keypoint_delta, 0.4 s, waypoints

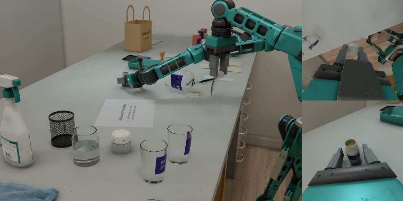R -120 522 1626, -57 31 76, 80 -1 60, 60. L 231 339 1148, 0 100 0, 80 0 60, 37. Camera 557, 0 36 93, 100 -1 0

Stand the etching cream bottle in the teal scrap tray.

R500500500524500518476500482 L500500500496500497504500503
